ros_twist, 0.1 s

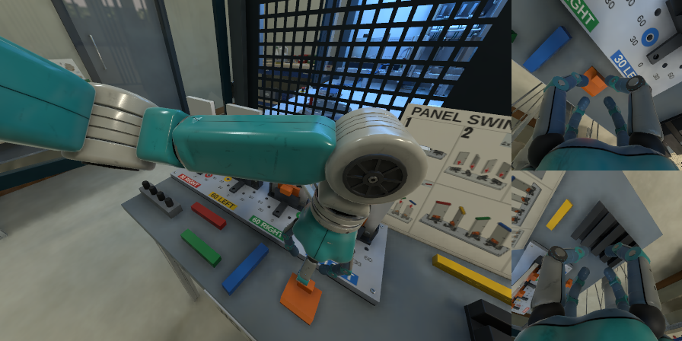R 345 -329 217, 0 0 -100, -98 21 0, 36, tips 0 -24 123, 25 0 123, 0 25 123, -25 0 123. L 323 15 81, 2 6 -100, 99 -14 1, 36, tips 0 25 123, 24 0 123, 0 -25 123, -25 0 123. Base. Head 25 37. Camera 155 37 375, 73 34 -60, 42 -91 0

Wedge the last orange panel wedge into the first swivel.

right_twist: {linear: {x: 0.000, y: 0.000, z: 0.000}, angular: {x: 0.00, y: 0.00, z: 0.00}}
right_gripper: {position: 0.037}
right_thumb: {thumb_x: 0.000, thumb_y: 0.000, thumb_z: 0.000}
right_index: {index_x: 0.000, index_y: 0.000, index_z: 0.000}
right_middle: {middle_x: 0.000, middle_y: 0.000, middle_z: 0.000}
right_ring: {ring_x: 0.000, ring_y: 0.000, ring_z: 0.000}
left_twist: {linear: {x: -0.038, y: -0.018, z: -0.007}, angular: {x: -0.04, y: 0.67, z: -0.04}}
left_gripper: {position: 0.036}
left_thumb: {thumb_x: 0.000, thumb_y: 0.000, thumb_z: 0.000}
left_index: {index_x: 0.000, index_y: 0.000, index_z: 0.000}
left_middle: {middle_x: 0.000, middle_y: 0.000, middle_z: 0.000}
left_ring: {ring_x: 0.000, ring_y: 0.000, ring_z: 0.000}
cmd_vel: {linear: {x: 0.000, y: 0.000}, angular: {z: 0.00}}
head: {pan: 0.00, tilt: 0.00}
